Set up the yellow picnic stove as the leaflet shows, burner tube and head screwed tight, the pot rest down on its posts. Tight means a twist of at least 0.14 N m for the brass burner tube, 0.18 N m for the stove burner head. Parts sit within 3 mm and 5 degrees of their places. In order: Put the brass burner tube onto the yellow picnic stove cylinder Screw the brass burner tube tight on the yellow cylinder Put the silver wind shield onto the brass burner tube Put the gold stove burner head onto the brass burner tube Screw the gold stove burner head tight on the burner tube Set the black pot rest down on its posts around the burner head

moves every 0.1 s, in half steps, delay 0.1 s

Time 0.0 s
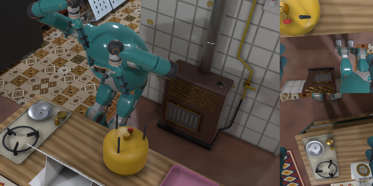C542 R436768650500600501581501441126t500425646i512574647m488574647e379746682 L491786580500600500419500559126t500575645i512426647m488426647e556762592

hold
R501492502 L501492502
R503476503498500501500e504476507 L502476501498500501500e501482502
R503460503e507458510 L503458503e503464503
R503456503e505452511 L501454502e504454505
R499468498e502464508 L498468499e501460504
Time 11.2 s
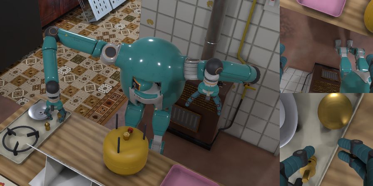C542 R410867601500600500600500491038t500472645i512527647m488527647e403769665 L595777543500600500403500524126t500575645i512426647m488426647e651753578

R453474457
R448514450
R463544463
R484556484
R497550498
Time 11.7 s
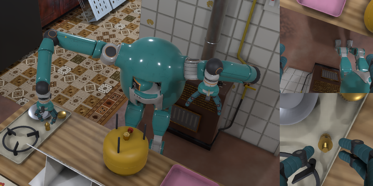C542 R400864591501600500600499491039t500471645i512528647m488528647e402773659 L595777542500600500403500524126t500575645i512426647m488426647e651753578

R499538502
R500520500
hold
R500500500
hold
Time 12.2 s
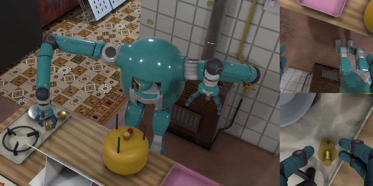C542 R399872591500600500600500491039t500471645i512528647m488528647e401776656 L595777543500600500403500524126t500575645i512426647m488426647e651753578

Rt500504500i500496500m500496500
Rt500512500i500488500m500488500
Ri500488500m500488500
Rt500508500
Rt500507498i500494498m500494498
Rt500515493i500489495m500489495
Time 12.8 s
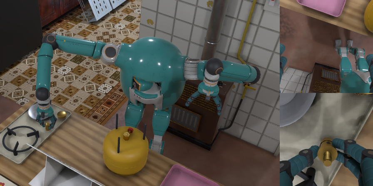C542 R399872591500600500600500491018t500481646i512517647m488518647e401776656 L595777543500600500403500524126t500575645i512426647m488426647e651753578

Rt500524488i500483492m500482492
Rt500524488i500483493m500481492
Ri500482493m500481492
hold
hold
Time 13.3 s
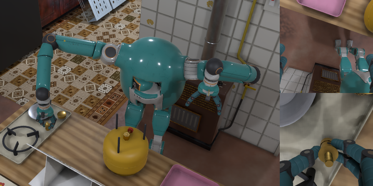C542 R399873591500600500600500491014t500484644i512515646m488516646e401776656 L595777543500600500403500524126t500575645i512426647m488426647e651753578

hold
Rt500518492i500487495m500485494
Rt500516493i500488495m500486495
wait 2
R500496500
R500480500
R502458501
R505440499500496500500
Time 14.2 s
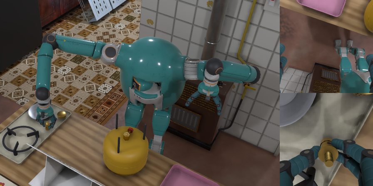C542 R399871591500600500600500491015t500484644i512515646m488517646e401775656 L595777543500600500403500524126t500575645i512426647m488426647e651753578

R511426493500492500500i500487495m500485494
R526418483500482500500t500519491i500485494m500483493
R541414473500472500500t500522489i500483493m500481492
R559420460502464501500t500523489i500482493m500480492
R576430451503458499500
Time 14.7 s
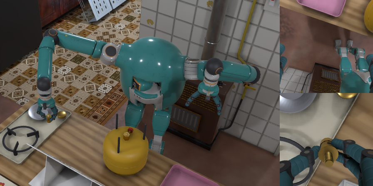C542 R405851588500600499600500504014t500484644i512515646m488516646e402770659 L595777543500600500403500524126t500575645i512426647m488426647e651753578

R587440444501454498500
R591448441500452500500
R594452441500448500500e505512422
R594452441500446500500e511508416
R593452442500446500500e519506410
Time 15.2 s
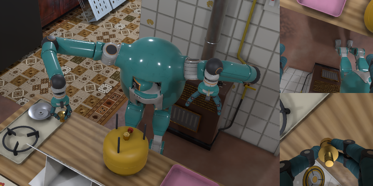C542 R427835573500600500589500546014t500484644i512515646m488516646e402774644 L595777543500600500403500524126t500575645i512426647m488426647e651753578

R594452441501444498500
R592452440501442498500
R593452442500442500500
R593452445500444500500
R597452447500444500500e557488413
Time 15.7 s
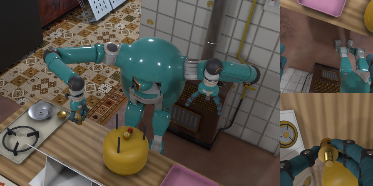C542 R452822557500600500553500585014t500484644i512515646m488516646e410775618 L595777543500600500403500524126t500575645i512426647m488426647e651753578

R598452452498446499500e565478418
R602452459498446499500
R606452468500448500500e574466434
R608456476500452500500e576462444
R603456485498458499500e575460453
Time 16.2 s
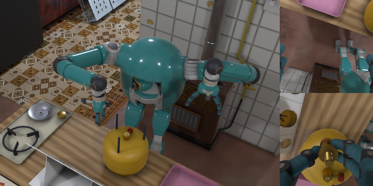C542 R479809545500600501504499600014t500484644i512515646m488516646e428770596 L595777543500600500403500524126t500575645i512426647m488426647e651753578

R597462491498462499500e571456464
R585466493498470499500e564462472
R573468493498476499500e559474476
R559476494500482500500e549484482
R546484496500486500500
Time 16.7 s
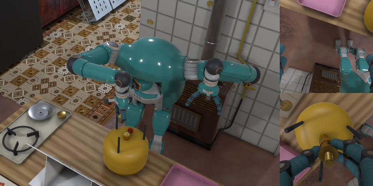C542 R504799542500600500472500596014t500484644i512515646m488516646e447760587 L595777543500600500403500524126t500575645i512426647m488426647e651753578

R526490499
hold
hold
hold
hold
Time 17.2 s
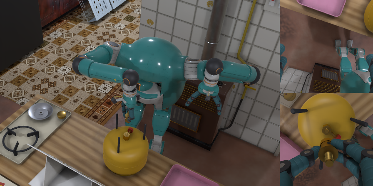C542 R510797542500600500466500594014t500484644i512515646m488516646e452758585 L595777543500600500403500524126t500575645i512426647m488426647e651753578

hold
R499530497502500501500
R498560496504500500500
R498570496506500501500
R498560496504500500500
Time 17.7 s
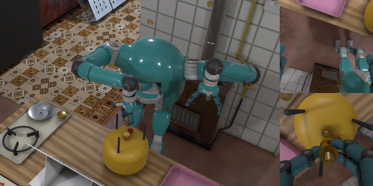C542 R510805541500600502466498594014t500484644i512515646m488516646e451762584 L595777543500600500403500524126t500575645i512426647m488426647e651753578

R499552497e497522494
R500542500502500501500
R500528500
R500518500
R498512499
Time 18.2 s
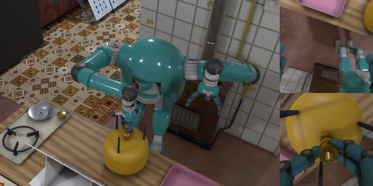C542 R510817541499600504466496594014t500484644i512515646m488516646e450768582 L595777543500600500403500524126t500575645i512426647m488426647e651753578

R498508499
R500506500
R502506501
R500508500
R500506500
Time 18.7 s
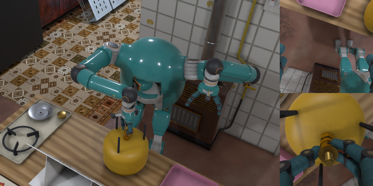C542 R510819541499600504466496594014t500484644i512515646m488516646e450770582 L595777543500600500403500524126t500575645i512426647m488426647e651753578

hold
R498500499
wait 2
R498500499500546500500
R498500499500592500500e494488506
R498500499498610499500t500522490i500482492m500479491
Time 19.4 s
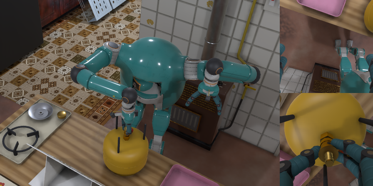C542 R509820541500600505489496599014t500485644i512515646m488516646e450770582 L595777543500600500403500524126t500575645i512426647m488426647e651753578

R497500501498612499500
R497500501501612498500e491484508
R500500500501612498500
R500500500500612500500
R500498500500614500500e496484507
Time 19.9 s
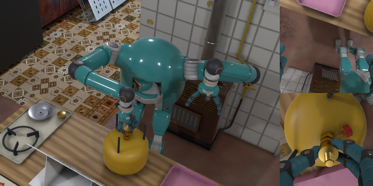C542 R509820542503600502580496560014t500485645i512515646m488516646e447766585 L595777543500600500403500524126t500575645i512426647m488426647e651753578

R500498500500612500500
R502498501498612499500e497476510
R502498501498614499500
R503498499499612497500
R503498499499612497500e506478506
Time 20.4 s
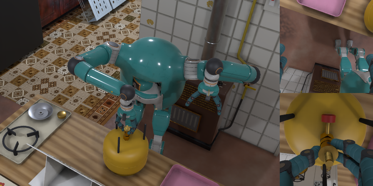C542 R509820542503600498592497461014t500484645i512515646m488516646e446761587 L595777543500600500403500524126t500575645i512426647m488426647e651753578

R503498499500612500500
R504498498500612500500e513474505
R504498498498612499500
R504498498498614499500e513476505
R502498497498612499500
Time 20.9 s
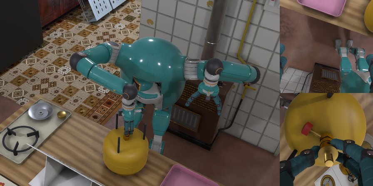C542 R510820543499600496513497401014t500484645i512515646m488516646e449756588 L595777543500600500403500524126t500575645i512426647m488426647e651754578

R502498497498612499500e519476504
R503498495498612499500
R503498495498612499500e520480502
R502498497498612499500
R502498497498612499500e520476505
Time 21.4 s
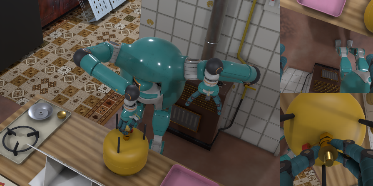C542 R510820542496600499421496438014t500484645i512515646m488516646e453750588 L595777543500600500403500524126t500575645i512426647m488426647e651753578

R500498496500606500500
R500498496500566500500
R501498498500524500500
R501498498
hold
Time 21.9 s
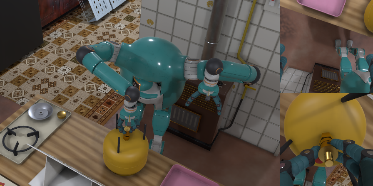C542 R510820542496600501400496495014t500484645i512515646m488516646e457747589 L595777543500600500403500524126t500575645i512426647m488426647e651753578

Rt500517493i500487495m500485494
R501498498500496500500t500506498i500495498m500495498
R501498498500492500500t500499500i500501500m500501500
R501498498498486499500t500498500i500502500m500502500
R500500500499474497500t500497500i500503500m500503500
R499500502501442498500t500497500i500503500m500503500e489510499
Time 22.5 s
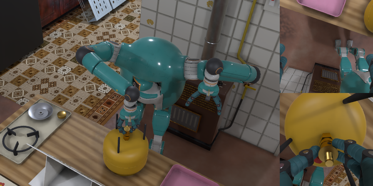C542 R510820542496600500401497488019t500482645i512517646m488519647e456747589 L595777543500600500403500524126t500575645i512426647m488426647e651753578

R499500502503408499500
R499500502503392499500t500498500i500502500e486518497
R497500501502388497500t500498500i500502500
R496500502501388498500
R496502502501388498500e484524496
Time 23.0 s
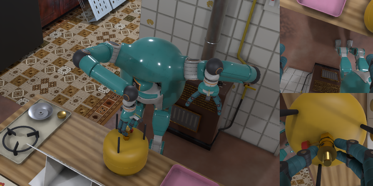C542 R510820542499600500446500416025t500478645i512521646m488521647e453751588 L595777543500600500403500524126t500575645i512426647m488426647e651753578

R497502501501388498500t500499500
R498500499500388500500e491518495
R498498499499388502500
R500500500499388502500
R500504500502388501500e497520494
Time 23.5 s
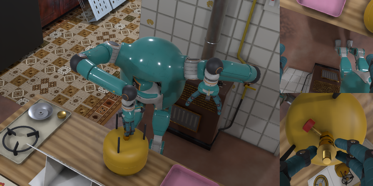C542 R509819542500600500545500411027t500477645i512521646m488521647e449757587 L595777543500600500403500524126t500575645i512426647m488426647e651753579

R499500497502388501500
R499500497500388500500
R498500499500388500500e498512496
R500500500499388502500
R501500498499388502500
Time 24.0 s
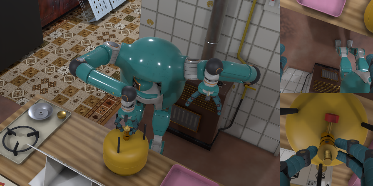C542 R509820542500600500600500505027t500477645i512521646m488521647e448763585 L595777543500600500403500524126t500575645i512426647m488426647e651753578

R501500498500388500500
R501500498502388501500e499512497
R500500500499390502500
R503500499499388502500
R502502501502388501500e500516496
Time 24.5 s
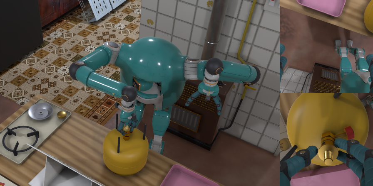C542 R509819541500600500556500583027t500477645i512521646m488521647e448766584 L595777543500600500403500524126t500575645i512426647m488426647e651753578

R503500499500386500500
R501500498500388500500e498508499
R500500500499396502500
R500500500500434500500
hold
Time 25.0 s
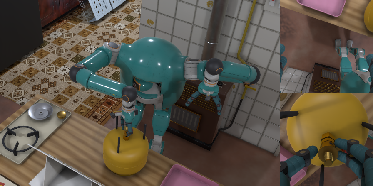C542 R510820541500600500462500593027t500477645i512521646m488521647e448770583 L595777543500600500403500524126t500575645i512426647m488426647e651754578

R500500500500496500500
hold
Rt500504500i500496500m500496500
R500500500500502500500m500495500
R500500500500506500500t500504500i500496500m500495500
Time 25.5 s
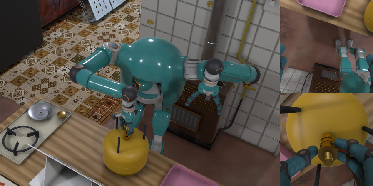C542 R510820541500600500458500591024t500479645i512520646m488520647e448770583 L595777543500600500403500524126t500575645i512426647m488426647e651754578

R500500500500508500500t500504500i500495500m500498500
R500500500500508500500t500504500m500500499
R500500500500510500500t500504498i500497499m500495498
R500500500500518500500t500514494i500490496m500487495
R500500500500554500500t500518492i500487494m500484494
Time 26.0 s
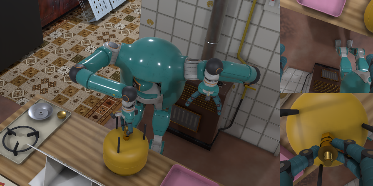C542 R510820541500600500466500594017t500482645i512516647m488518646e448770583 L595777543500600500403500524126t500575645i512426647m488426647e651754578

R498500499500592500500m500485495e500484504
R498498499500608500500t500517492i500487495m500485495
R500498500500612500500t500517492i500486495
R500498500498612499500t500519491i500485494m500484494
R500498500498612499500t500520490i500484493m500482493e499482506
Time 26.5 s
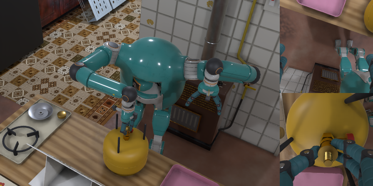C542 R509820542499600501550500587015t500484645i512515646m488516646e448768584 L595777543500600500403500524126t500575645i512426647m488426647e651753578

R500498500500612500500t500523488i500482492m500481492
R500498500500612500500i500481492m500480492
R500498500498612499500e501480505
R501498498498614499500t500523488
R501498498500614500500
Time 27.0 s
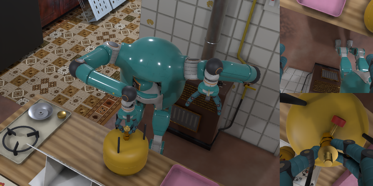C542 R509820542500600500600500501014t500484644i512515646m488516646e448764585 L595777543500600500403500524126t500575645i512426647m488426647e651753578

R501498498500612500500e505482503
R501498498498612499500
R501498498498612499500e503480506
R501498498501612498500
R501498498501614498500e509478505
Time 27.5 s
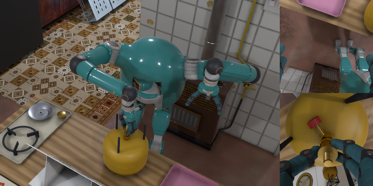C542 R509820542499600500552500414014t500484645i512515646m488516646e449759586 L595777543500600500403500524126t500575645i512426647m488426647e651753578

R501498498500614500500
R502498497498614499500
R499498497498612499500e508478507
R499498497500610500500
R499498497500612500500e512476507
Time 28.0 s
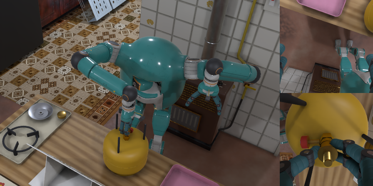C542 R510820542500600500452500412014t500484645i512515646m488515646e451754588 L595777543500600500403500524126t500575645i512426647m488426647e651753579

R499498497500612500500
R499498497498612499500e514474508
R499498497498606499500
R499498497500566500500
R498498499500524500500
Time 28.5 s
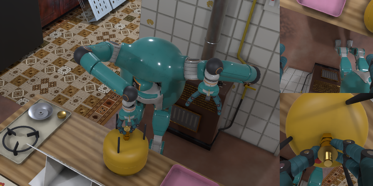C542 R510820542499600500400499492014t500484645i512515646m488516646e454748589 L595777543500600500403500524126t500575645i512426647m488426647e651753578

hold
hold
R500498500500496500500t500518492i500486495m500485495
R500498500500492500500t500506498i500495499m500495499
R498498499500488500500t500499500i500501500m500501500
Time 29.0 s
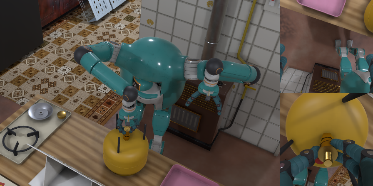C542 R510820542499600500400499495014t500484645i512515646m488516646e454747590 L595777543500600500403500524126t500575645i512426647m488426647e651753578

R498498499500476500500t500498500i500502500m500502500
R500500500500442500500t500497499i500503499m500503499
R500500500500408500500i500503499m500503499e491516495
R499500502500392500500
R499500502502388501500t500499500
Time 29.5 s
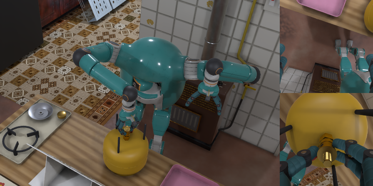C542 R510820542500600500416500446022t500479644i512518646m488519646e453750589 L595777543500600500403500524126t500575645i512426647m488426647e651753578

R499500502502388501500e492520493
R499502502500390500500
R499500502500388500500
R498500499499388502500i500501501m500501501e494518494
R498500499499388502500t500499501i500502501
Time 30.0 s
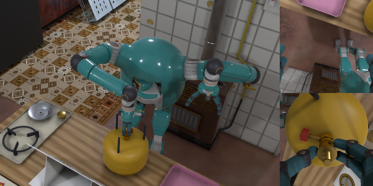C542 R509820542500600500505500400024t500479644i512519646m488520646e450756587 L595777543500600500403500524126t500575645i512426647m488426647e651754578

R498500499500390500500
R498500499502388501500m500501500e496516495
R498500499500388500500i500501500
R501500498500388500500
R498502499499388502500t500499500e499516495
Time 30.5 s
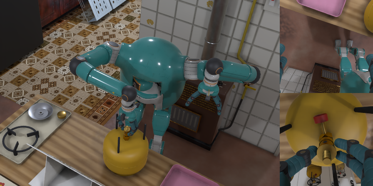C542 R509820542500600500588500453026t500478645i512521646m488522647e448761586 L595777543500600500403500524126t500575645i512426647m488426647e651753578

R501500498499388502500
R500500500499388502500
R501500498502388501500e500514496
R501500498502388501500
R501500498499388502500
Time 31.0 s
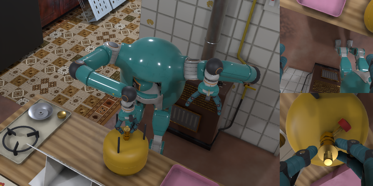C542 R509820541500600501585500553028t500477645i512522646m488522647e448765584 L595777543500600500403500524126t500575645i512426647m488426647e651753578

R503500499500388500500e498510499
R502502501500388500500
R502500501500388500500
R500502500499388502500e499512497
R501500498499394502500
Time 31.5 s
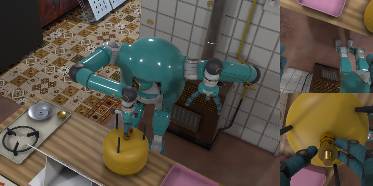C542 R510820541500600500498500600028t500477645i512522646m488522647e448769583 L595777543500600500403500524126t500575645i512426647m488426647e651753578

R500500500500434500500
R500500500
hold
R502500501500500500500
Rt500504500i500496500m500496500
